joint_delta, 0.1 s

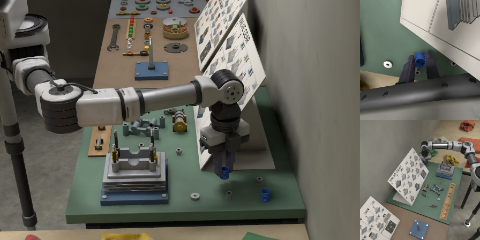R joints 71 96 -90 88 -85 91 -101, 745 -253 44, 0 -1 -100, 88 48 0, 22. Torso joints 584. Base. Camera 626 -1435 890, 1 86 -51, 100 -2 -1

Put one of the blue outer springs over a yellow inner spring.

R532536534534538529567478 B500500500
